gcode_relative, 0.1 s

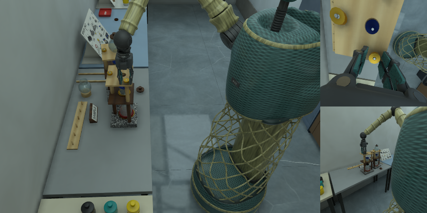R 665 -298 1096, 0 0 -100, -90 44 0, 39. Base. Camera 993 786 1972, -32 -65 -69, -91 42 2

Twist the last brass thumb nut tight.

G91 G1 X0.2 Y-0.4 Z-0.3 A-0.1 B0.0 C11.6 S39.0
